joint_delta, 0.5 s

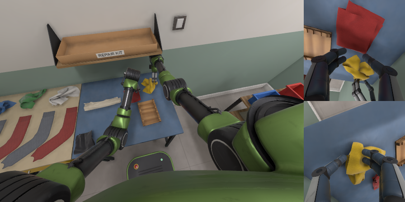R joints -2 53 35 -8 -67 -159, 746 -195 824, -30 9 -95, -91 28 31, 36, tips 0 -27 146, 12 26 146, -12 26 147. L joints -26 28 87 -22 -78 -141, 649 -20 878, 7 -9 -99, 97 23 5, 38, tips 0 28 146, 12 -27 147, -12 -27 147. Torso joints 559. Base. Camera 102 -17 1550, 51 -12 -85, -23 -97 0

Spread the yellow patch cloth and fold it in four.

R500511477506509486499t500500500i500500500m500500500 L500500500500500500501t500500500i500500500m500499500 B500500500
